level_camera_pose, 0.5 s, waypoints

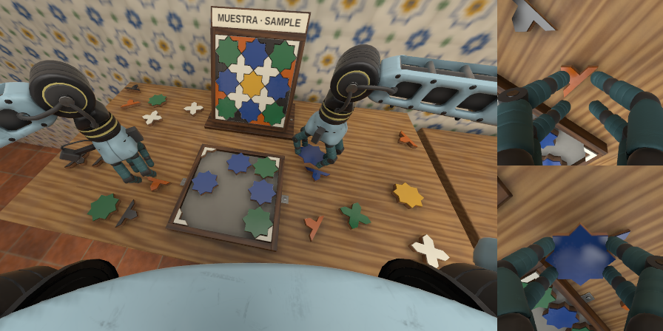R 178 371 278, 1 100 1, 74 0 -67, 50, tips 19 -33 131, 19 33 131, -19 33 131, -19 -33 131. L -274 373 222, 5 100 -7, -47 8 88, 20, tips 19 18 131, 19 -18 131, -19 -18 131, -19 18 131. Base. Head 0 57. Camera 439, 0 84 54, 100 0 0
R544593319501600501574500433050t500500500i500500500m500500500r500500500 L431593306505600493453508588020t500500500i500500500m500500500r500500500 B500500500 E500500

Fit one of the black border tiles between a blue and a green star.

R499593289500600500595500469035t500508498i500486497m500486497r500513497 L379594320502600499419502559021 E499500
